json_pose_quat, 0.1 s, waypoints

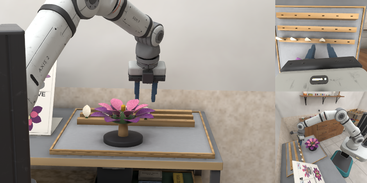R 552 -512 108, 31 -8 -95, -27 -96 -1, 40. Camera -757 -1 464, 91 -34 -23, -34 -94 1
{"arm": {"position": [0.552, -0.512, 0.108], "rotation": [0.018, 0.978, -0.136, 0.160], "gripper": 0.040}}

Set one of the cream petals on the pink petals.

{"arm": {"position": [0.558, -0.515, 0.092], "rotation": [0.035, 0.963, -0.196, 0.181]}}
